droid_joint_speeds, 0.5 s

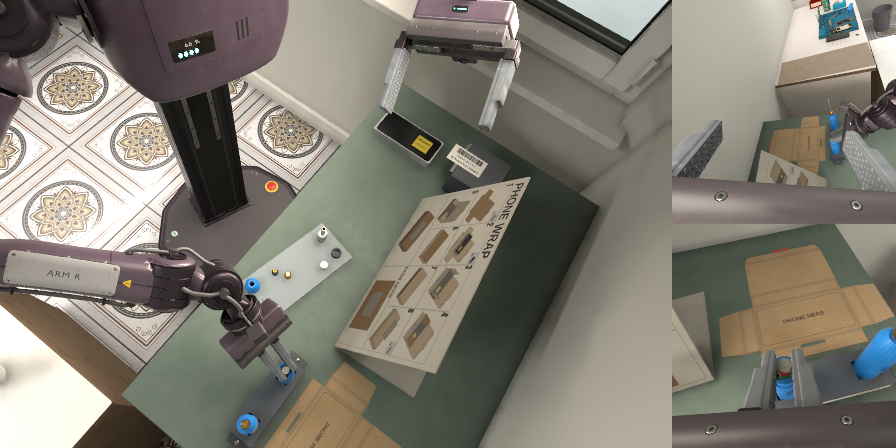R joints 48 49 -88 105 -2 -46 -98, 558 -121 126, 74 16 -65, 21 -98 0, 13. L joints 46 74 -2 136 -64 13 -99, 441 141 567, 58 -69 -42, -81 -43 -41, 110. Torso joints 801. Base. Camera 635 -167 974, -29 30 -91, 53 84 10

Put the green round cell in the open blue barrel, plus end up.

[0.00, 0.00, 0.00, 0.00, 0.00, 0.00, 0.00, 0.75, 0.00, 0.00, 0.00, 0.00, 0.00, 0.00, 0.00, 0.00, 0.000, 0.000, 0.000, 0.000]
